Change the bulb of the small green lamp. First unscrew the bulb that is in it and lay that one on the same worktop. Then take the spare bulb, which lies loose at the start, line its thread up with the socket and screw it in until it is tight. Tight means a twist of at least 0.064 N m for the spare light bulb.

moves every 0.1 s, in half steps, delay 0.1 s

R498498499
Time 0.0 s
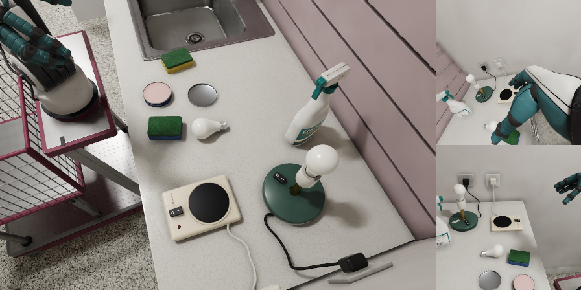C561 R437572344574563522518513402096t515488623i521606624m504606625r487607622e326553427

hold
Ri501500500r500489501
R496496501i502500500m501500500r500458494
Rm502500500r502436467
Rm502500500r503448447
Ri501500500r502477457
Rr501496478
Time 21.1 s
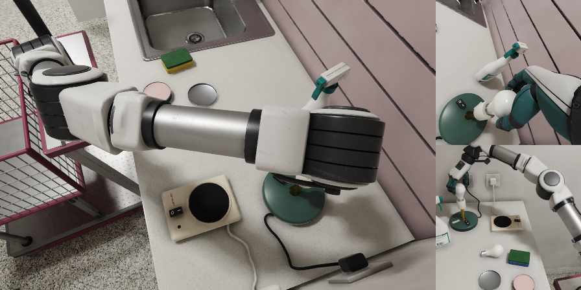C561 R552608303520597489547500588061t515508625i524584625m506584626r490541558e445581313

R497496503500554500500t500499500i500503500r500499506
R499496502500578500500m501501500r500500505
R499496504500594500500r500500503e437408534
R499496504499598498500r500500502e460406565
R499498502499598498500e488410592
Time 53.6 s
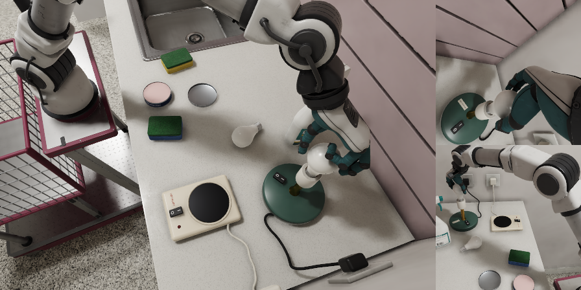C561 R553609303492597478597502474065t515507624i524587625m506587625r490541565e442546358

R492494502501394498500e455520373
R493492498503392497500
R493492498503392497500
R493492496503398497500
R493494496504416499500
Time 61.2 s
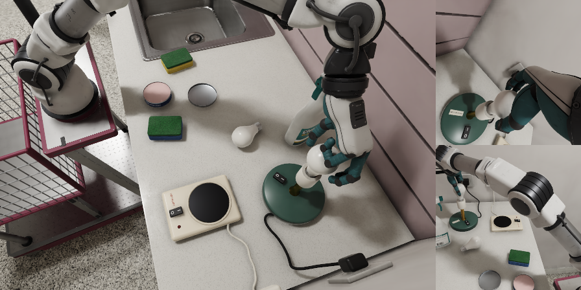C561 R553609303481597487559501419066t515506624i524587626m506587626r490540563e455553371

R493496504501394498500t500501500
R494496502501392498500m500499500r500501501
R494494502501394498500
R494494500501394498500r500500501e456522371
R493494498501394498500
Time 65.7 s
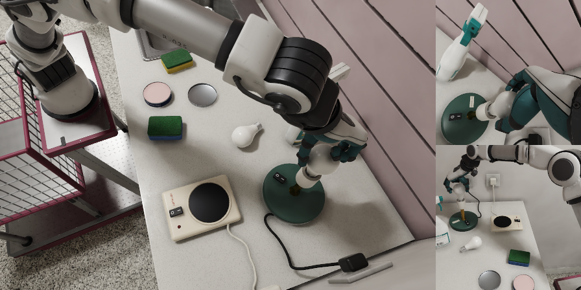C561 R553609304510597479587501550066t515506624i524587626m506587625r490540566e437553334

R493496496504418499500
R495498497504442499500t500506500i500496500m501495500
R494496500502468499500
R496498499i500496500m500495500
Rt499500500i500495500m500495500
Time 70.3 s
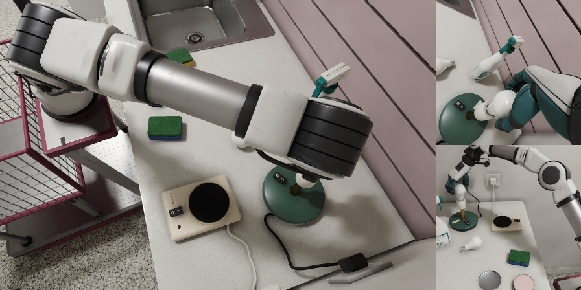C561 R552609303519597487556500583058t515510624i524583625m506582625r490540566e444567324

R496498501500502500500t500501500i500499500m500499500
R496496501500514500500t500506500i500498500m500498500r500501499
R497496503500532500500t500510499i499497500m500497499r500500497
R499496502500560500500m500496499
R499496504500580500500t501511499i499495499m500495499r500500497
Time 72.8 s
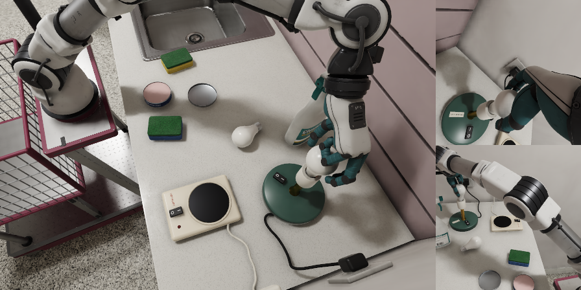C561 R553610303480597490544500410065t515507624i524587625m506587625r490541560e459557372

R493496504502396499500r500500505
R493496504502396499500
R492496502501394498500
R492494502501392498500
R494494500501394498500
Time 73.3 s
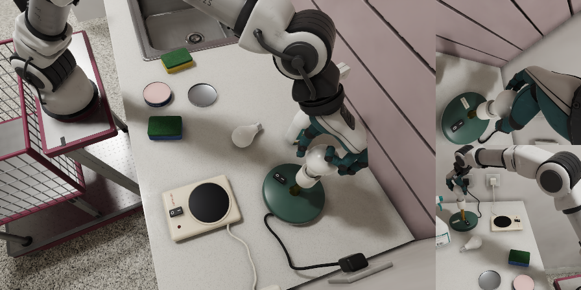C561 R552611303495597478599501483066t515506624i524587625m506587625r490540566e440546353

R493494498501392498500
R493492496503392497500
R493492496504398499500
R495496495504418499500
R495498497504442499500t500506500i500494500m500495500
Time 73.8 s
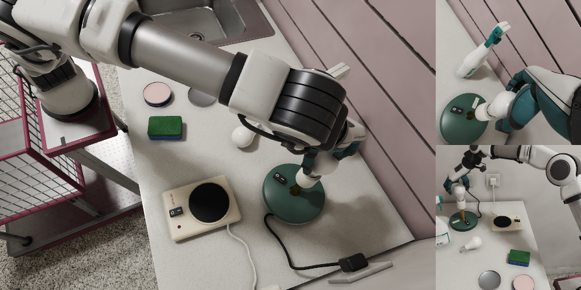C561 R553610303516597483571501570066t515506624i524587625m506587625r490540566e441562327

R493498498502468499500
R496496499501488502500i500494500m500495500
Rt499500500i500495500m500495500
Rt500502500i500499500m500499500
R496496501t500507500i500498500m500498499r500500499
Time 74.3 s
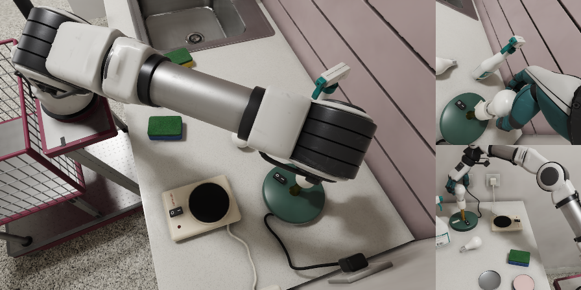C561 R553610303518597487556500583055t515510624i524580625m506580625r490540566e445567324

Rt500511499i500496500m500497499r500500497
R496496501500502500500
R497496503499512498500t500511499i499494499m500496499r500500497
R497496503499528498500m500495499r500500497
R497496505500556500500i499494500
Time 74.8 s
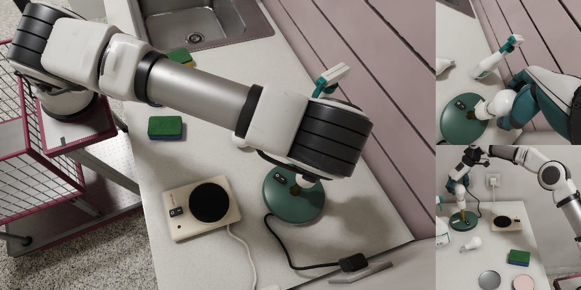C561 R553610303517597486563500577053t515512624i524580625m506580625r490540562e442564326

R499496504500580500500t502511499m500496500r500500497
R500498506500592500500r500501497
R499498504500596500500
R501500504500594500500
R501500504498594499500r500501498
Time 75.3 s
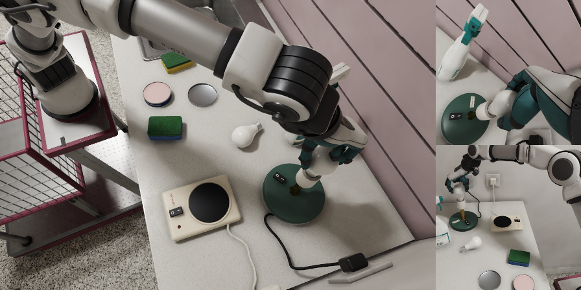C561 R553610303499598479600501499052t514512624i523580626m506579625r490541558e438547347

R501498502498586499500
R501498502498576501500
R501498502498568501500
R499498502498560501500
R499498502498550501500
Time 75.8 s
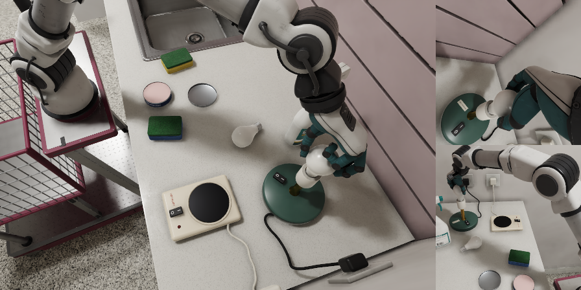C561 R552610303488598483582500443052t514512624i524580626m506580625r490542556e448548367

R501498502498546501500t504511499r500501499
R499498502498540501500
R499498502499532502500
R499498502499524502500
R499498502500520500500
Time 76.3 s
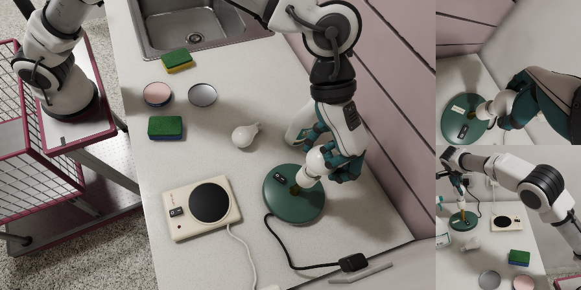C561 R553610303482598487560500420052t514513624i524580626m506580625r490543555e457554373

R499498502500512500500
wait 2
Rt504508500i499495499m500496499
Rt501503500i500498500m500499500
Rt500499500i500501500m500501500
Rt500497500i500503500m500503500
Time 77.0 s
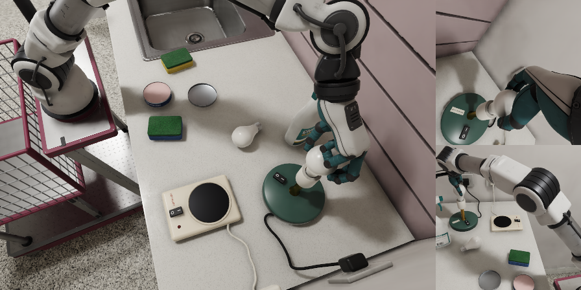C561 R553610303482597488556500417054t513512624i524581626m506581625r490543555e458556373

Rt500495500i500505500m500505500
Rt501486500i500514500m500515500r500498504
Rt501489500i500512500m500512500r500497506
Rr500498508
Rm500501500
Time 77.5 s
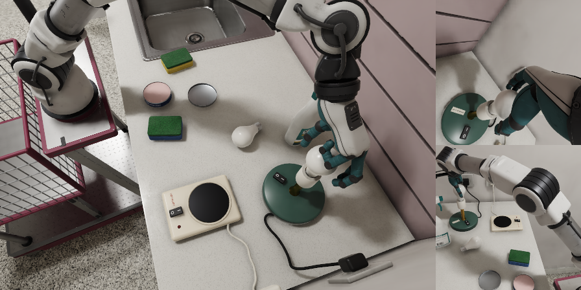C561 R553611303481597488555500417081t514499624i524595626m506595625r490540562e458556373

Rt501500500r500500504
Rr500500503
R496494501
R496492501
R497490503500496500500
R499486504500490500500
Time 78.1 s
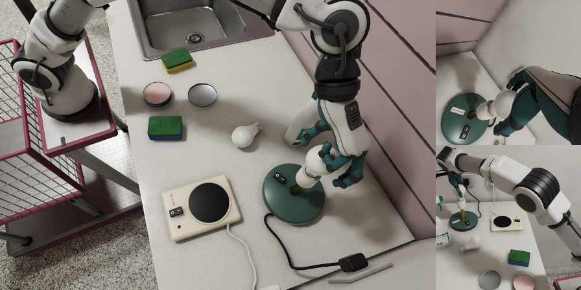C561 R553610303481597488556500417081t515499624i524595626m506595626r490540566e458555373

R499476504500484500500
R500464506500476500500
R494458510500472500500
R488456516499470498500
R471456523499476498500
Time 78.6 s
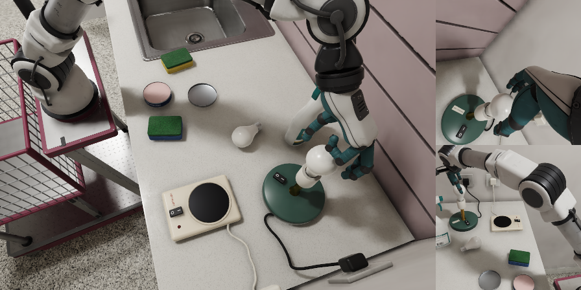C561 R553603304484597484571500429081t515499624i524595626m506595626r490540566e451550371

R455458525500482500500
R438464532500490500500e432452510
R429470534
R430472534
R441478529
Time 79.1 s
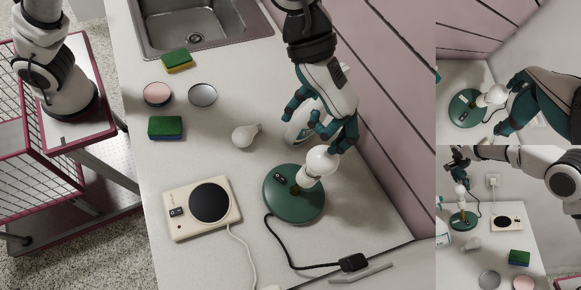C561 R539594312486597482578499438081t515499624i524595626m506595626r490540566e433537376

R460484519
R472488512
R485492506
hold
hold
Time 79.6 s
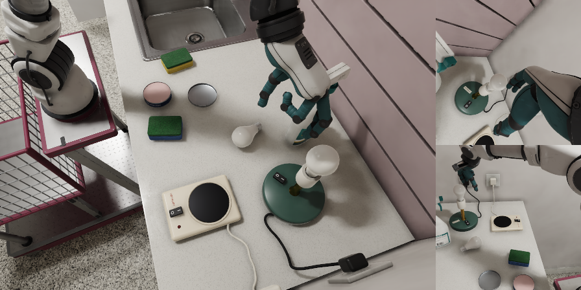C561 R532592316486597482578500438081t515499624i524595626m506595626r490540566e427534377

hold
hold
hold
hold
hold
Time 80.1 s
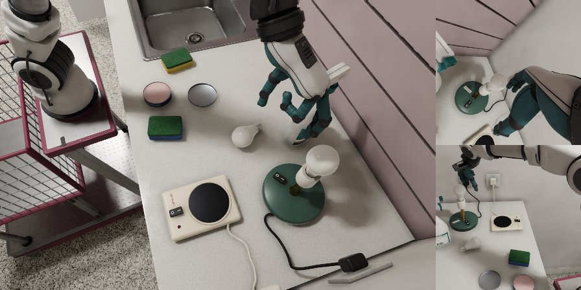C561 R532592316486597482578500438081t515499624i524595626m506595626r490540566e427534377

hold
hold
hold
hold
hold
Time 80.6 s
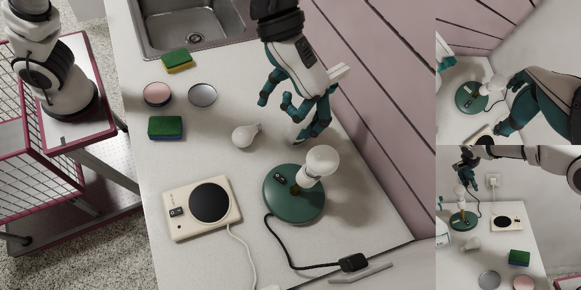C561 R532592316486597482578500438081t515499624i524595626m506595626r490540566e427534377

done
